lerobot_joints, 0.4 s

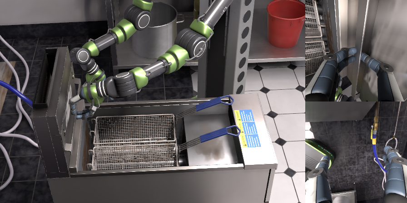R joints 6 22 66 26 -111 39, 581 -222 150, 15 1 -99, 73 -68 11, 126, tips 0 -75 146, 12 74 147, -12 74 147. L joints -3 49 47 66 -46 112, 872 44 411, 43 -44 -79, 56 -56 61, 4, tips 0 14 143, 12 -7 145, -12 -7 145. Torso joints 616. Camera 1653 1242 1692, -53 -53 -66, -69 73 -4
{"right_j1.pos": 5.6, "right_j2.pos": 22.1, "right_j3.pos": 65.9, "right_j4.pos": 25.7, "right_j5.pos": -111.0, "right_j6.pos": 39.0, "right_grip.pos": 100, "right_thumb_x.pos": 0.0, "right_thumb_y.pos": -74.8, "right_thumb_z.pos": 145.6, "right_index_x.pos": 11.5, "right_index_y.pos": 73.6, "right_index_z.pos": 146.7, "right_middle_x.pos": -11.5, "right_middle_y.pos": 73.6, "right_middle_z.pos": 146.7, "left_j1.pos": -3.4, "left_j2.pos": 49.4, "left_j3.pos": 46.8, "left_j4.pos": 66.1, "left_j5.pos": -45.6, "left_j6.pos": 111.8, "left_grip.pos": 3, "left_thumb_x.pos": 0.0, "left_thumb_y.pos": 14.0, "left_thumb_z.pos": 143.4, "left_index_x.pos": 11.5, "left_index_y.pos": -6.9, "left_index_z.pos": 145.3, "left_middle_x.pos": -11.5, "left_middle_y.pos": -6.9, "left_middle_z.pos": 145.4, "t1.pos": 616.2}

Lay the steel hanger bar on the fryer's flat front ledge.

{"right_j1.pos": 5.6, "right_j2.pos": 21.9, "right_j3.pos": 66.1, "right_j4.pos": 25.7, "right_j5.pos": -111.0, "right_j6.pos": 39.0, "right_grip.pos": 100, "right_thumb_x.pos": 0.0, "right_thumb_y.pos": -74.8, "right_thumb_z.pos": 145.6, "right_index_x.pos": 11.5, "right_index_y.pos": 73.6, "right_index_z.pos": 146.8, "right_middle_x.pos": -11.5, "right_middle_y.pos": 73.6, "right_middle_z.pos": 146.8, "left_j1.pos": -3.3, "left_j2.pos": 48.7, "left_j3.pos": 48.9, "left_j4.pos": 65.6, "left_j5.pos": -46.1, "left_j6.pos": 112.7, "left_grip.pos": 0, "left_thumb_x.pos": 0.0, "left_thumb_y.pos": -2.2, "left_thumb_z.pos": 135.6, "left_index_x.pos": 11.5, "left_index_y.pos": 7.6, "left_index_z.pos": 138.4, "left_middle_x.pos": -11.5, "left_middle_y.pos": 7.7, "left_middle_z.pos": 138.5, "t1.pos": 616.5}
